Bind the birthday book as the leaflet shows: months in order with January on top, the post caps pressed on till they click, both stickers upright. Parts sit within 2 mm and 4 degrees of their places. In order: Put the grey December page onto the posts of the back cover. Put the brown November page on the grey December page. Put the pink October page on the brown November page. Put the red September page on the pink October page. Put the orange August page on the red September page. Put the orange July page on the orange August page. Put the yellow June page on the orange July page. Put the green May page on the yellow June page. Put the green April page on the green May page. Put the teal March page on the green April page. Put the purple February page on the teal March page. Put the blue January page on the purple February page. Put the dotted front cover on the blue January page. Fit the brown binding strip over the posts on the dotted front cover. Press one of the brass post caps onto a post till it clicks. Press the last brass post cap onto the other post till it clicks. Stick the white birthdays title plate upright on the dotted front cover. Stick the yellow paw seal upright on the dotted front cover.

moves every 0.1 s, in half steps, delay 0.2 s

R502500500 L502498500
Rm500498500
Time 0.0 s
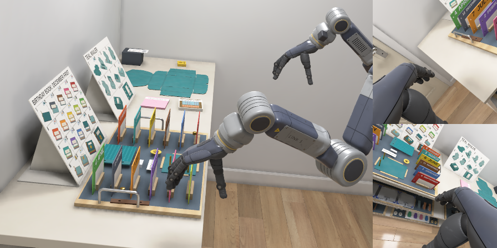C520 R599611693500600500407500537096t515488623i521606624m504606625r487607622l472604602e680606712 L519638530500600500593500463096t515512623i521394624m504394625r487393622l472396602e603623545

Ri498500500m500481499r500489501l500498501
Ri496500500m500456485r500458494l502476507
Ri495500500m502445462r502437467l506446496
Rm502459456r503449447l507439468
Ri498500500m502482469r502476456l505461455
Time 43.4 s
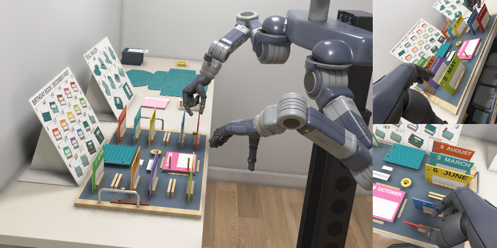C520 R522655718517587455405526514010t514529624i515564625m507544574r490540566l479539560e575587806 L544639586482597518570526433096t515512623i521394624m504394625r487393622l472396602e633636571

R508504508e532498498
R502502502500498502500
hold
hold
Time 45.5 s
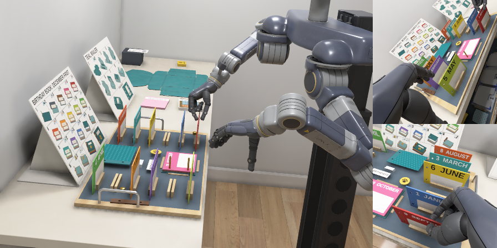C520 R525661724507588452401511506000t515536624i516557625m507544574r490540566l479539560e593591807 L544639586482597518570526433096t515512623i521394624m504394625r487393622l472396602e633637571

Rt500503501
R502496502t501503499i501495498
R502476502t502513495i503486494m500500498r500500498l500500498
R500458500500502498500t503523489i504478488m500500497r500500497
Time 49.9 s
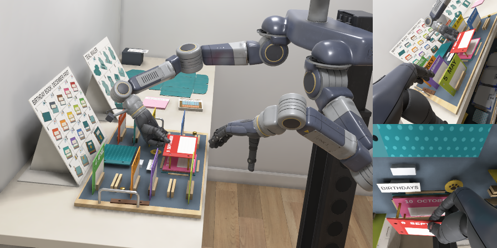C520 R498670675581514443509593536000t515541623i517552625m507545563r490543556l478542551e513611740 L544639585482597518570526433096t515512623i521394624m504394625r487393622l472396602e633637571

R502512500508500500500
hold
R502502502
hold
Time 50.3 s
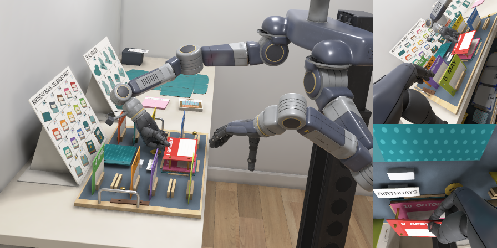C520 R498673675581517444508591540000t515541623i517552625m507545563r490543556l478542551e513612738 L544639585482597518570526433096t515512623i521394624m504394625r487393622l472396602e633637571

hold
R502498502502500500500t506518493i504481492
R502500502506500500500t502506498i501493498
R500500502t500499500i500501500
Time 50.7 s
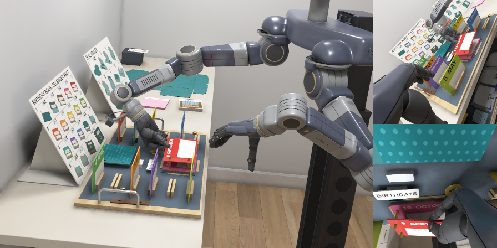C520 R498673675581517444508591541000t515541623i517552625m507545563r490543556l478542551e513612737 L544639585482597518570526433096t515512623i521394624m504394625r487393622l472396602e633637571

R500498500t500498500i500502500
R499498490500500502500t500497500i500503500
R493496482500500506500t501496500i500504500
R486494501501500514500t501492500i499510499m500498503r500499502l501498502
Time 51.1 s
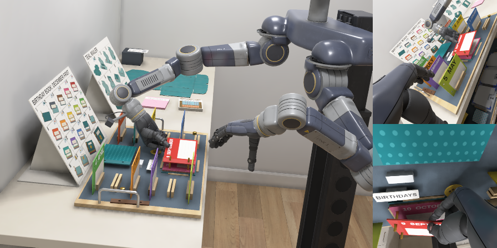C520 R497673674581519445508590543000t514538624i516554626m507545563r490543556l478542551e513612735 L544639585482597518570526433096t515512623i521394624m504394625r487393622l472396602e633637571

R480490527501500522500m500499504r500498506l501497503
R476484527500496530500t500495501i499506500m500499508r500499504l500499504e494458536
R477476511500490534500r500499503l500499503
R478464499500486534500m500500503r500500502
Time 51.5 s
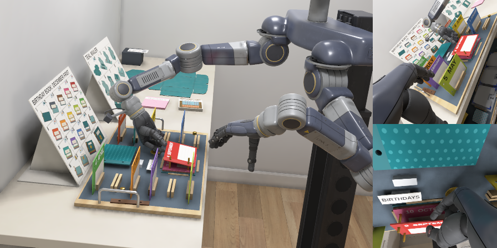C520 R494673675579527445499590544006t515532624i516562625m507544566r490541558l479540553e513609739 L544639585482597518570526433096t515512623i521394624m504394625r487393622l472396602e633637571

R476454499500484532500m499500502l500500502
R474448502500484534500m499500502r500500502l501500502
R473448508498484534500r500500502
R473446518496484534500m500500502r500500502l501500502
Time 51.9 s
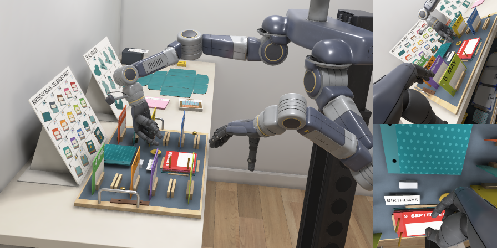C520 R488666676575547453472586542010t515529625i515565625m507543571r490541562l478539556e512598743 L544639585482597518570526433096t515512623i521394624m504394625r487393622l472396602e633636572

R470448526496486534500r500500502e512448533
R468452536496488534500l500500502
R467456544494488534500
R467462556492490536500r500499501
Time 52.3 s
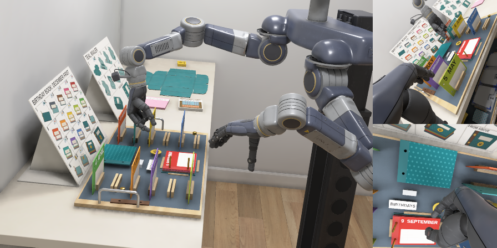C520 R480654681563567461443574535010t515529625i515565626m506543574r490541565l479539559e515584752 L544639585482597518570526433096t515512623i521394624m504394625r487393622l472396602e633637571

R466470566492490536500e532472566
R466478572492492534500
R465484578492492534500e540504574
R467494582490492535500e545528583
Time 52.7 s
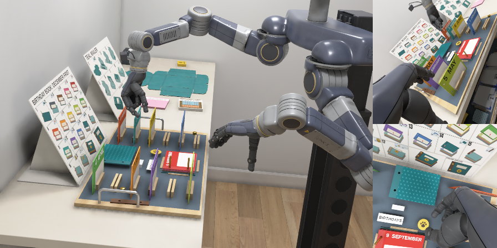C520 R473648691549578461425560527010t515529625i515565626m506543574r490540566l479539560e520579763 L544639585482597518570526433096t515512623i521394624m504394625r487393622l472396602e633637571

R469502584490492535500
R469510584492492536500
R469518580492492536500
R472524570492492536500e547542551
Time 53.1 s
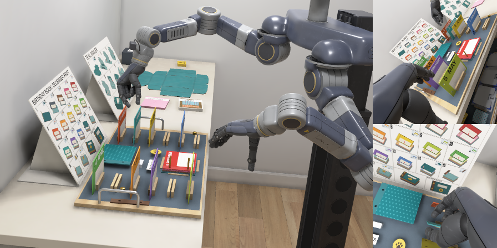C520 R463647711527587458408537517010t515529625i515565626m506543574r490540566l479539560e533584784 L544639586482597518570526433096t515512623i521394624m504394625r487393622l472396602e633637572

R476528561494492536500e546542543
R483534545496492534500
R490534529496492530500
R495520514497496518500
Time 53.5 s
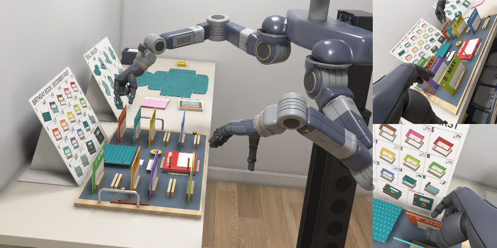C520 R457652724508589455402514510010t515529625i515565626m506543574r490540566l479539560e541591792 L544639586482597518570526433096t515512623i521394624m504394625r487393622l472396602e633636572

hold
R502500498500500502500
hold
hold
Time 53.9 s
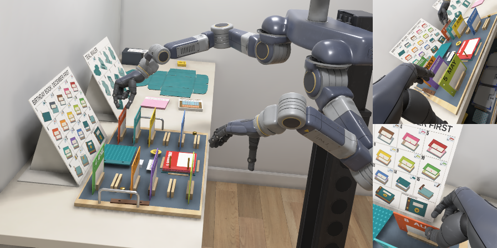C520 R454657728497588453400500506010t515529625i515565626m506543574r490540566l479539560e546598796 L544639586482597518570526433096t515512623i521394624m504394625r487393622l472396602e633637571

hold
Re498514498
Re504532500
Rt500503500i500497500e506538500
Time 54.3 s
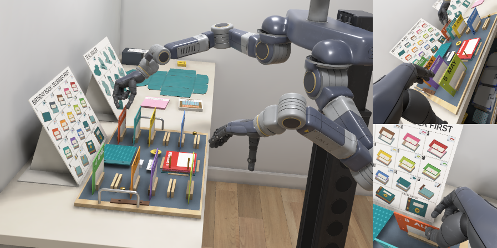C520 R454657728497588453400500506010t515529625i515565626m506543574r490540566l479539560e546598796 L544639586482597518570526433096t515512623i521394624m504394625r487393622l472396602e633637571

R506508502t500506500i500495500
R510518505i500495500
R508518502t500505500i500494500
R504514500t500505500i500494500
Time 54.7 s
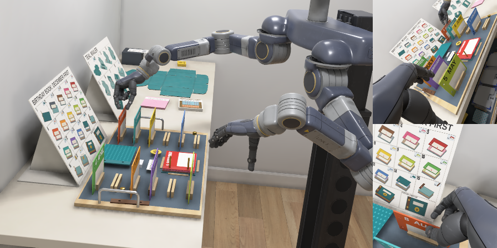C520 R455658728497588453400500506004t515533625i515561626m506543574r490540566l479539560e547605796 L544639586482597518570526433096t515512623i521394624m504394625r487393622l472396602e633637571

R502510502t500505500i501494500
R502506502t500505500i501494500
Rt500504499i501495499
R502500500t501512495i502487495m500500499r500501498l500500498
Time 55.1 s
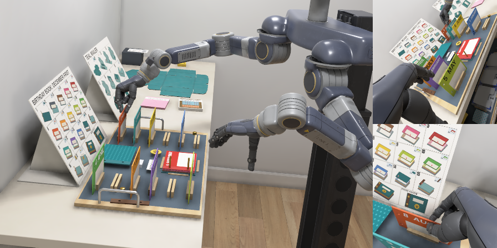C520 R456661729497588453400500506000t515539625i516555626m506543574r490540566l479539560e548607796 L544639586482597518570526433096t515512623i521394624m504394625r487393622l472396602e633636571

Rt502522490i504478489m500500497r500500497l501500497
Rt503527487i505475486r500500497
R502482500t503526488i505476487m500500497r500500497l501501497
R502458500500500498500i505475487m500500497r500500497
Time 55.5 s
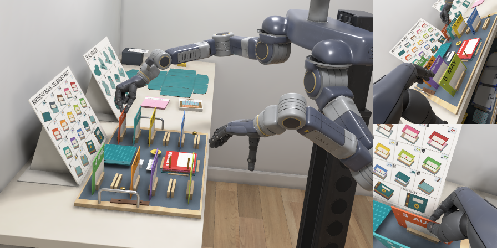C520 R455661729497588453400500506000t515540624i517552625m506543572r490540563l479539557e548607796 L544639586482597518570526433096t515512623i521394624m504394625r487393622l472396602e633637571

R502434496500502492500m500500497r500500497l500500498
R501420488499504484500m500500497r500500497l500500498
R503414476497508476500e465436480 Le500500500
R506412464498510470500m500500497r500501497l500501498e458430469
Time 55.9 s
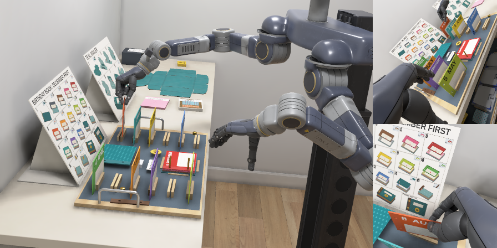C520 R456651728500588453400504508000t514541624i517552625m506543568r490540560l479540555e547603796 L544639586482597518570526433096t515512623i521394624m504394625r487393622l472396602e633637571

R511422453498508466500e452438459
R519436447498508464500t505525488m500500497l500501498e455448455
R527452445500508466500m500501498r500501499e459454454
R531466446500506466500e457476451
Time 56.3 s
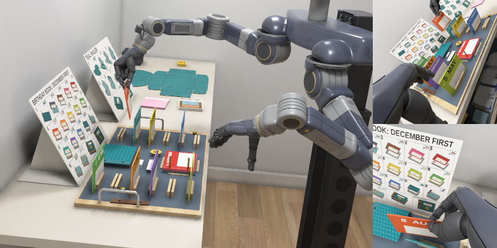C520 R458634719518585451405528514000t514541624i517553625m506543565r490541557l479541552e539589790 L544639586482597518570526433096t515512623i521394624m504394625r487393622l472396602e633636571

R535482446502506464500e459492452
R539494446502504464500t505524489m500501499r499501499l500501499e461494452
R543504446502504464500e467494454
R545514449502504464500
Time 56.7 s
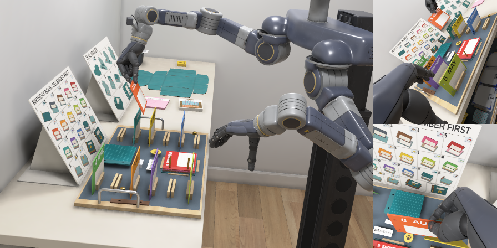C520 R467627705540577450419555520000t514541624i516553625m506545564r490542557l478541551e528582778 L544639586482597518570526433096t515512623i521394624m504394625r487393622l472396602e633636571

R547522453502504464500
R547530455502504464500
R547536457504504466500
R548540459504504466500
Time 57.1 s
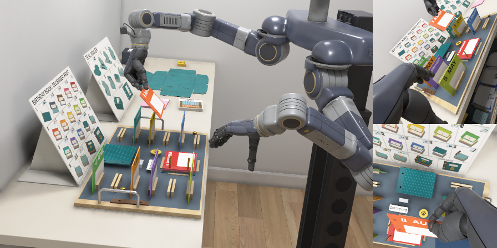C520 R476631696556566450435572523000t514541624i516553625m506545563r490542556l478542551e523583771 L544639585482597518570526433096t515512623i521394624m504394625r487393622l472396602e633637571

R546544461502504464500e478532463
R544548463502504464500e480532461
R542552466502504464500
R540554468502504464500
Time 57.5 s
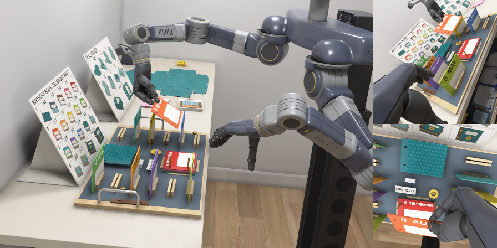C520 R488641685572548449460588527000t514541624i517553625m506545563r490542556l478542551e517591761 L544639585482597518570526433096t515512623i521394624m504394625r487393622l472396602e633637571

R536558472502506466500
R533562476500506466500
R529564482500506468500e494554462
R521562485502506472500e496546460
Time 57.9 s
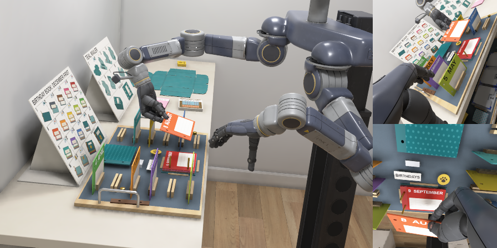C520 R495651679579531447483594529000t514541624i517553625m506545563r490542556l478542551e515600755 L544639585482597518570526433096t515512623i521394624m504394625r487393622l472396602e633637571

R512552493501504478500e498542462
R506540498501504484500t506525489r500501500e500534470
R504522500500502492500e499514482
Re498504492
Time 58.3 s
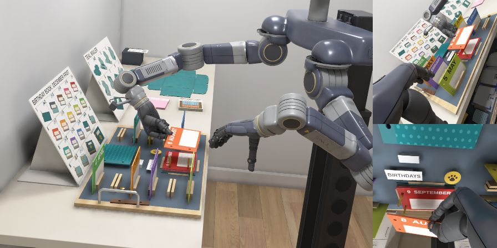C520 R499663676582514444504595530000t514541624i517553625m506545563r490542556l478542551e514611747 L544639585482597518570526433096t515512623i521394624m504394625r487393622l472396602e633637572

hold
hold
hold
R494512502498494500500
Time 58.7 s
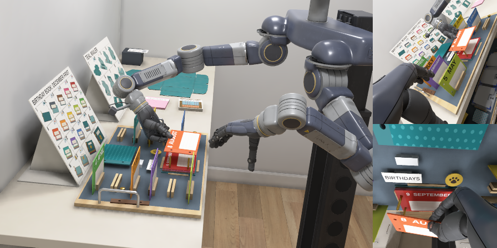C520 R499665676582513444506595530000t515541624i517553625m506545563r490543556l478542551e514613745 L544639585482597518570526433096t515512623i521394624m504394625r487393622l472396602e633637571

R488524499494488500500
R494522498496490500500
R500514500
R502512502502500500500
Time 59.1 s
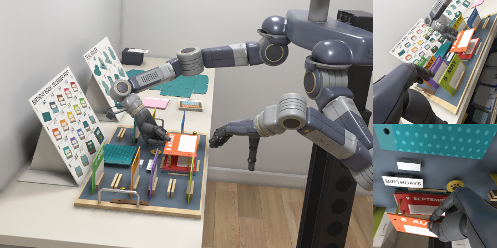C520 R497669675585511448505596528000t515541624i517553625m506545563r490543556l478542551e514614741 L544639585482597518570526433096t515512623i521394624m504394625r487393622l472396602e633637571

R502510502504500500500
R502510502506500500500
R502512502508500500500
hold
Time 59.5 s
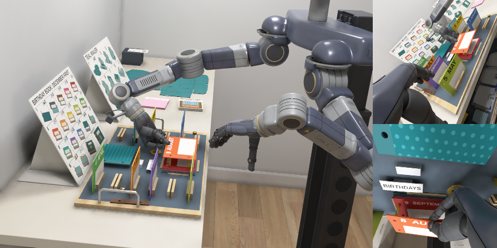C520 R497671675585512449504595531000t515541624i517553625m506545563r490543556l478542551e514615737 L544639585482597518570526433096t515512623i521394624m504394625r487393622l472396602e633637571

hold
hold
R502500502502500500500t503513495i502487495
R502500500506500500500t499500500i500499500
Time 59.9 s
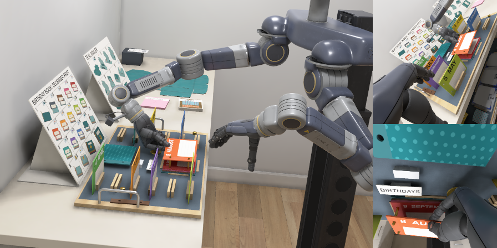C520 R497673675585514449504594533000t514541624i517553625m506545563r490543556l478542551e514616736 L544639585482597518570526433096t515512623i521394624m504394625r487393622l472396602e633637571

Rt500498500i500501500
R500498500t501497500i500502499
R496498492500500502500t501497499i500503499
R493496486500500506500t501492500i499508500m500500502r500499502l500499501
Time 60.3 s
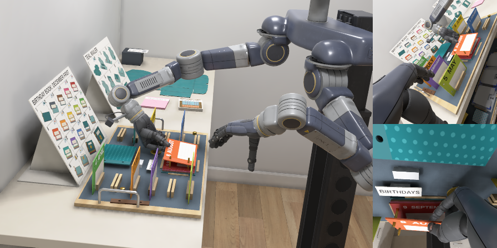C520 R497673675585515450504593536000t513539624i516555626m506545563r490543556l478542551e514615735 L544639585482597518570526433096t515512623i521394624m504394625r487393622l472396602e633637571

R488494505501500514500t501492500i499510500m500498506r500500504l501498505
R482492527501500522500i499506500m500499504r500499504l500499504
R475482523500498530500m500499507r500497504l501499506
R472472502500496534500t500498500m500500505r500498504e493456524 L502498504
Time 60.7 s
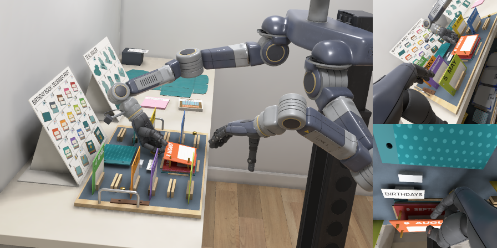C520 R495673675584522450497593537007t515532624i516563625m506544567r490542559l478540553e514614734 L544639585482597518570526433096t515512623i521394624m504394625r487393622l472396602e633637571

R471466476500496536500m500500505r500499505l501499504
R470462460498494536500
R471460450498494536500m500500502
R475460446500494536500r500500501
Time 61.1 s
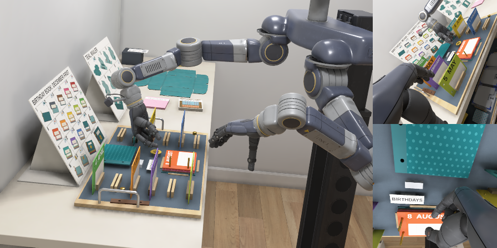C520 R487667672576545453469588535010t515529624i515564625m506544573r490540565l479539559e512603741 L544639585482597518570526433096t515512623i521394624m504394625r487393622l472396602e633636572

R477462443500494536500
R479464443500496536500e498462470
R483468443500496536500e500464472
R487472445498496536500e500464472
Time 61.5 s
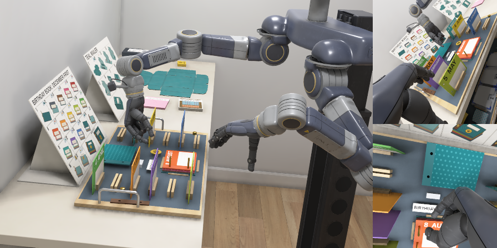C520 R481660661565562456447578533010t515529624i515564625m507544574r490540566l479539559e512597737 L544639585482597518570526433096t515512623i521394624m504394625r487393622l472396602e633636572

R491476447498496534500
R493480450498496534500
R495484452498494536500
R499488454496492536500
